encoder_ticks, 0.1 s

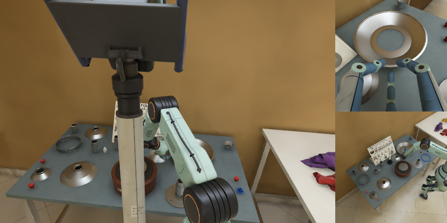R joints -16 56 86 -73 53 -99, 584 -15 95, 30 -68 -67, -93 -4 -37, 29, tips 0 -23 147, 20 11 146, -19 11 146. Torso joints 269. Base. Camera -399 199 913, 87 -16 -47, -16 -99 4
1869,2687,3026,1214,2648,922,29,0,-23,147,20,11,146,-19,11,146,269,0,0,2048

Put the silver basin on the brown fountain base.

1861,2693,3049,1179,2634,955,29,0,-23,147,20,11,147,-20,11,147,269,0,0,2048
